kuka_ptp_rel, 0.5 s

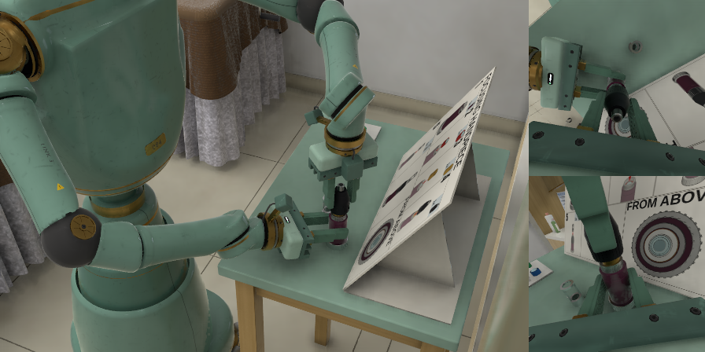R joints 57 23 -94 82 111 21 119, 535 56 46, 61 76 -21, 78 -62 0, 34. L joints 85 13 -88 70 114 -104 55, 538 59 116, 0 0 -100, 58 82 0, 34. Torso joints 379. Base. Camera 939 -768 922, -44 64 -64, 83 55 -2

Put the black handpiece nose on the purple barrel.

R: GRIP(24.0)
L: PTP_REL {A1 -1.34, A2 -0.33, A3 -0.16, A4 -0.70, A5 -1.66, A6 1.28, A7 -0.86}
L: GRIP(25.0)
